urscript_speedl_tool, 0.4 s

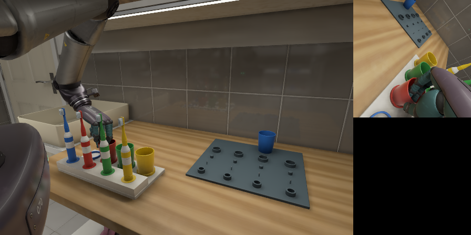R -259 279 623, -3 99 -14, 95 -1 -31, 5, tips 15 34 125, 21 53 125, 5 54 124, -10 40 66, -21 39 60. Base. Camera 351, -1 29 96, 100 3 0

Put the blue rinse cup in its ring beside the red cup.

speedl(in_tool([-0.011, 0.004, -0.076, 0.00, 0.00, 0.00]), a=5)
rq_move(206)
set_thumb([0.000, -0.007, -0.003])
set_index([0.005, 0.018, -0.001])
set_middle([0.003, 0.016, 0.002])
set_ring([0.000, 0.000, 0.000])
set_little([0.000, 0.000, 0.000])
set_base([0.000, 0.000, 0.000])
